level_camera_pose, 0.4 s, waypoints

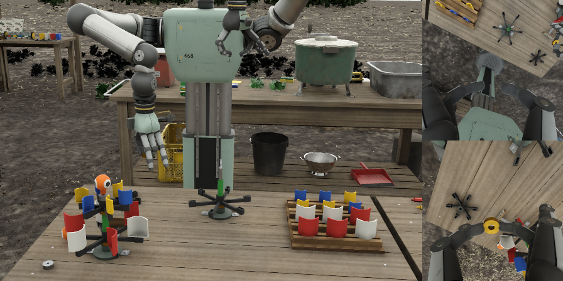R -198 501 1354, -1 100 1, 54 1 -84, 21, tips 0 -22 129, 23 87 141, 0 17 131, -23 79 145. L 82 211 1526, 0 100 0, -95 0 -30, 26, tips 0 23 129, 23 -102 129, 0 -21 131, -23 -100 131. Base. Camera 1550, 0 31 95, 100 -1 0
R450625588499600501554501416021t500500500i500500500m500500500r500500500 L521553631500600500405500470026t500500500i500500500m500500500r500500500 B500500500

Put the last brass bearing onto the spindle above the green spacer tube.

R480620590500600500575500434006t500504498i500499500m500492497 L521553632500600500405500470026r500497497
